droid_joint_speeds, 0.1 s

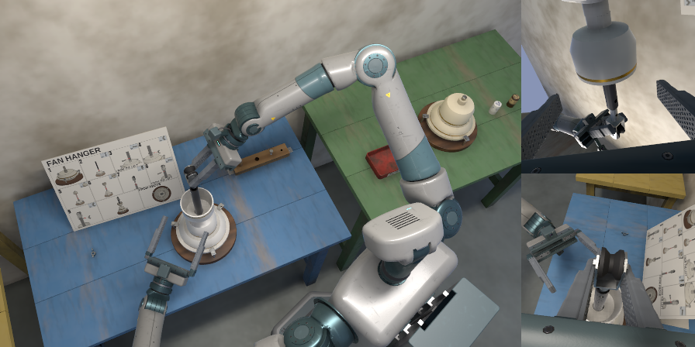R joints 129 13 -124 99 -43 21 -13, 631 139 426, 23 67 -70, 94 -33 0, 32. L joints 54 63 -90 98 39 55 26, 592 223 259, 39 -85 34, 91 42 0, 128. Torso joints 688. Base. Camera 31 469 1655, 34 -34 -88, -69 -72 2

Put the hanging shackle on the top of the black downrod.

[-0.02, -0.01, -0.03, 0.02, -0.02, -0.04, 0.01, 1.00, 0.00, 0.00, 0.00, 0.00, 0.00, 0.00, 0.00, 0.00, 0.000, 0.000, 0.000, 0.00]
